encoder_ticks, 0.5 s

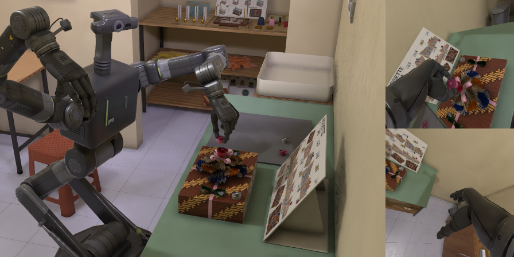R joints 19 125 28 74 120 -96 1, 353 -485 481, 0 0 -100, 100 0 0, 96, tips 15 -12 123, 21 106 124, 4 106 125, -13 107 122, -28 104 102. L joints 115 23 -88 94 79 -73 50, 542 -7 215, 0 0 -100, -90 43 0, 15, tips 15 -26 124, 16 -66 125, 7 -45 62, -10 -43 55, -22 -42 51. Torso joints 199. Base. Camera 1149 -1321 977, -43 78 -45, 87 49 1
2261,3465,2365,2888,3414,960,2063,96,15,-12,123,21,106,124,4,106,125,-13,107,122,-28,104,102,3361,2309,1049,3119,2949,1221,2613,15,15,-26,124,16,-66,125,7,-45,62,-10,-43,55,-22,-42,51,199,0,0,2048

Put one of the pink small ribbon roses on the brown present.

2260,3464,2365,2893,3414,962,2066,96,15,-12,123,21,106,124,4,106,125,-13,107,122,-28,104,102,3339,2106,1015,3046,2882,1229,2757,0,16,-37,121,17,-53,122,7,-45,63,-10,-43,56,-22,-42,51,201,0,0,2048
